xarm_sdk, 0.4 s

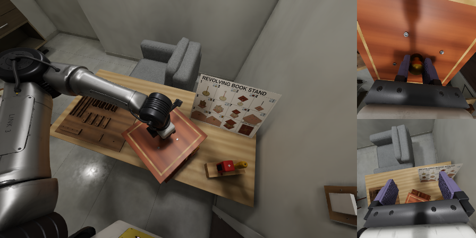R 647 30 726, 64 0 -77, 0 -100 0, 94. L 372 129 298, 0 0 -100, -51 -86 0, 31. Base. Head 17 63. Camera 220 19 766, 43 13 -89, 30 -95 0
right.set_servo_cartesian([647.4, 29.6, 726.2, -179.9, -39.8, -0.3])
right.set_gripper_position(849)
left.set_servo_cartesian([371.5, 128.9, 298.1, 179.9, -0.3, -30.9])
left.set_gripper_position(277)
base.move(0.0, 0.0, 0.0)
head.move(17.3, 63.1)

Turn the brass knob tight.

right.set_servo_cartesian([647.2, 29.7, 726.5, -179.9, -39.8, -0.2])
left.set_servo_cartesian([371.5, 129.1, 297.3, 179.9, -0.3, -66.1])
left.set_gripper_position(368)
